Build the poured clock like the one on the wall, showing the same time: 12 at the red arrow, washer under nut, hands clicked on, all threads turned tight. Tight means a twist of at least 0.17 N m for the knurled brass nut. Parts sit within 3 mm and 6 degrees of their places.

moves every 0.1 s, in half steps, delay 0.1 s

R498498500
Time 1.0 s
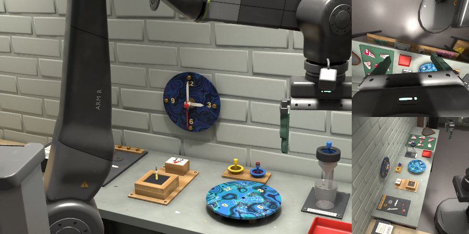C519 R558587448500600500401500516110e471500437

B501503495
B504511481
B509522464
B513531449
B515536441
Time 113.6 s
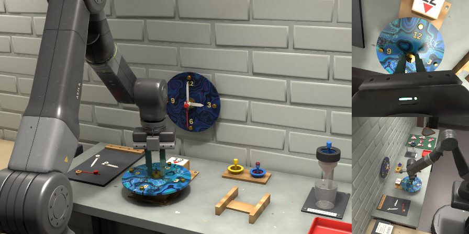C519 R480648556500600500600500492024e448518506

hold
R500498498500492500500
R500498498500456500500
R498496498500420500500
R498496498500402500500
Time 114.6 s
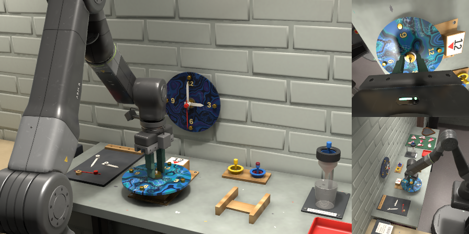C519 R479648556500600500552500586032e447518506

R499498496500398500500
R500500498500400500500
R500500498500400500500
R500498498500398500500
R502498498500398500500
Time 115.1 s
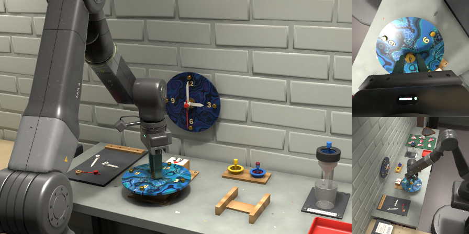C519 R479648556500600500458500591032e447518506

R502498498500400500500
R500500498500400500500
R500498498500398500500
R500498498500398500500
R502498498500398500500
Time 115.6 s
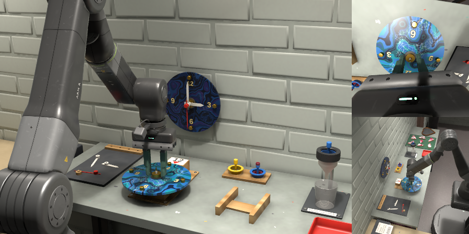C519 R479648556500600500401500516032e448518506

R502500498500400500500
R500500498500400500500
R500498498500398500500
R500498500500398500500
R500498500502400500500
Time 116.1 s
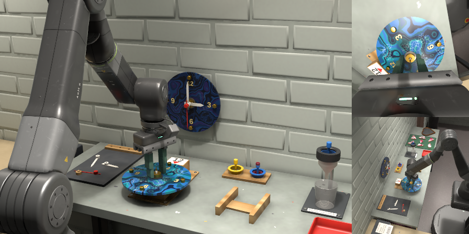C519 R480648556500600500431499427032e448518506

R500500498502400500500
R500498498500398500500
R500498500500398500500
R500500500500398500500
R500500498502400500500
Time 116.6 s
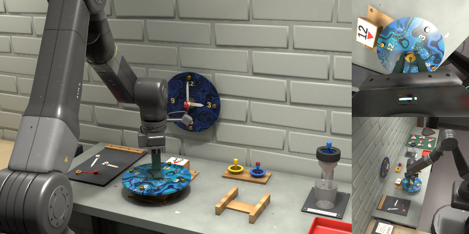C519 R480647556500600500512500401032e448518506

R500498498502400500500
R500498498500406500500
R498498498500442500500
R498498498500480500500
R500498498
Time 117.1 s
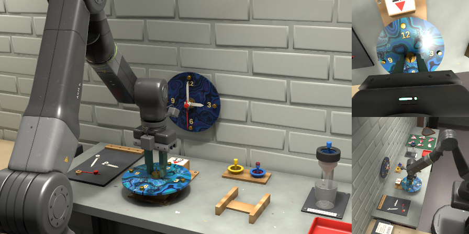C519 R480648556500600500585500448032e448518506

hold
R500500498500500500489
hold
hold
hold
hold
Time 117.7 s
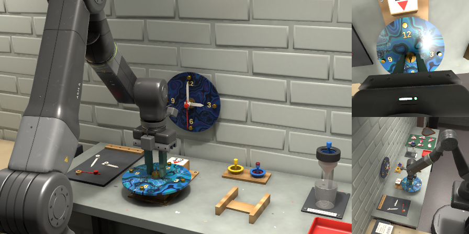C519 R480648556500600500587500451024e448518506

R500498498500502500495
R500498498500508500495
R500500498502542500500
R500500498502582500500
R500502498500598500500
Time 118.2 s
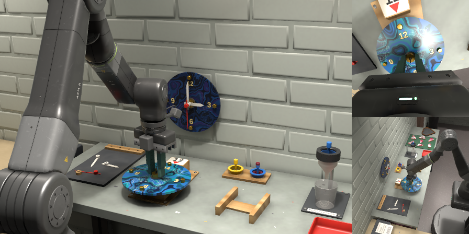C519 R480648556500600500574500432024e448518506

R500502498498600500500
R500500498500602500500
R500500498500602500500
R500500498500602500500
R500500498500602500500
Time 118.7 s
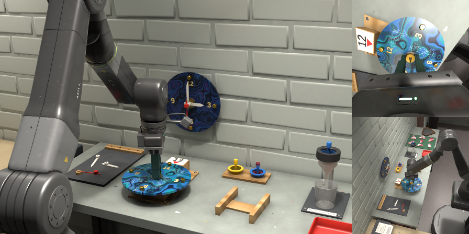C519 R480648556500600500486500401024e448518506

R500500498500600500500
R500500498500600500500
R500500498500602500500
R500500498500602500500
R498500498500602500500
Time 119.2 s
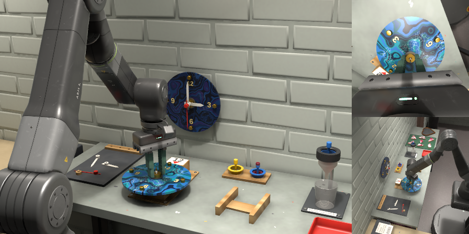C519 R480648556500600500415500448024e448518506

R498500498500602500500
R498500498500600500500
R498500498500600500500
R498500498500602500500
R498500498500602500500
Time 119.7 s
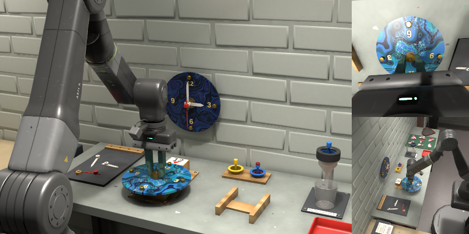C519 R480648556500600500413500550024e448518506

R498500498500600500500
R498500498500600500500
R500500498500602500500
R500500498500602500500
R500500500500602500500
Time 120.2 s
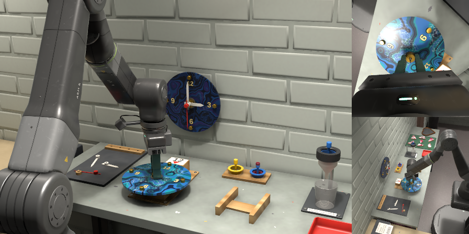C519 R479648556500600500483500598024e448518506

R500500500500602500500
R500500500500600500500
R500500500500600500500
R500500500500602500500
R500500500502602500500
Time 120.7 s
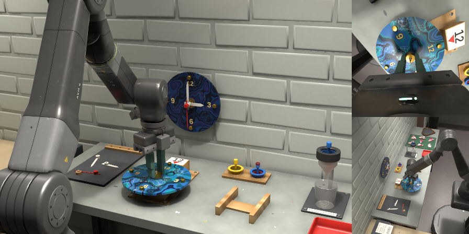C519 R479648556500600500578501562024e448518506

R500500500502602500500
R500500498500594500500
R500500498500558500500
hold
hold
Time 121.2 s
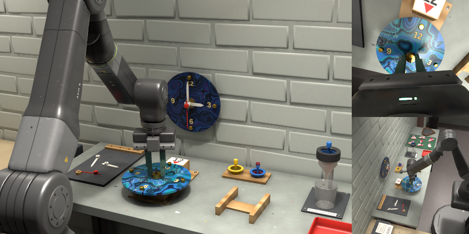C519 R480648556500600500600500493024e448518506

R500500498500500500500
R500500498500500500510
R500500498500500500508
hold
hold
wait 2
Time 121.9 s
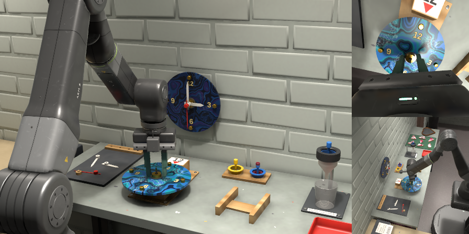C519 R480648556500600500600500493032e448518507

R500498498500492500500
R498498498500456500500
R498496498500416500500
R500496498500400500500
R500498498502398500500
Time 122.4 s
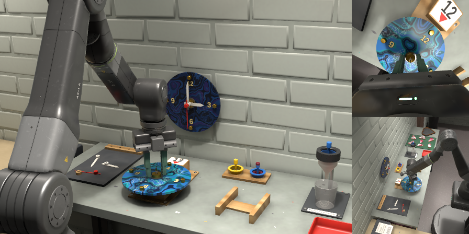C519 R479648556500600500597500526032e448518506

R500500498502396500500
R500498498500396500500
R500498498500396500500
R500500498500396500500
R499500496500396500500
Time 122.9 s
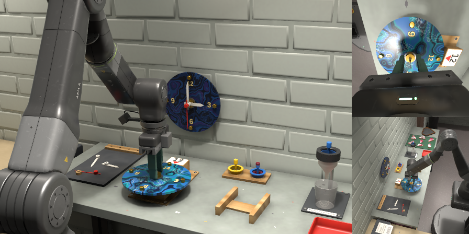C519 R479648556500600500531500595032e448518506

R499498496500396500500
R500498498500396500500
R500498498500396500500
R500500498500396500500
R500498498500396500500
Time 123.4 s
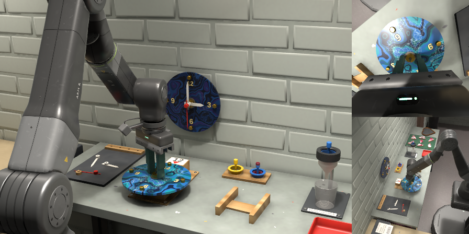C519 R479648556500600500429500570032e448518506

R502498498500396500500
R502498498500396500500
R500500498500398500500
R500500498502398500500
R500498498502396500500
